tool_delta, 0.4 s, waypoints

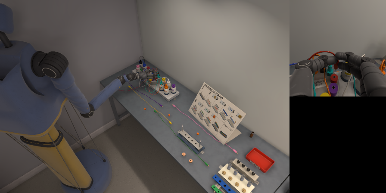R -16 1227 1564, 94 13 31, 32 -7 -94, 0, tips 0 -13 161, 15 2 158, -15 11 161. Base. Camera 1402, -7 70 71, 99 10 0

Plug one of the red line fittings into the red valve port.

R477499504500501502501t500524481i500487491m500479488 B500500500
